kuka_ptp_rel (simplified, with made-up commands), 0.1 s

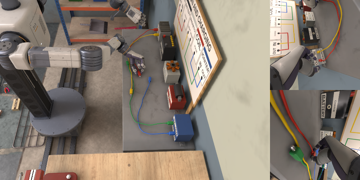R joints 89 4 -117 77 41 -88 58, 647 -79 813, 14 -73 -67, 98 19 0, 7, tips 15 30 125, 16 61 126, 6 43 74, -10 40 65, -22 39 59. L joints 117 46 -142 98 21 -19 37, 688 281 900, 65 36 -67, -49 87 0, 14, tips 16 -27 124, 15 -67 126, 6 -44 74, -10 -40 66, -21 -39 60. Torso joints 612. Base. Camera 547 -862 1741, 6 57 -82, 100 -5 4

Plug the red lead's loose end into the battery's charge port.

R: GRIP(0.0)
R: SET_thumb({thumb_x 0.0, thumb_y 1.9, thumb_z 0.3})
R: SET_index({index_x 0.2, index_y -1.9, index_z 0.2})
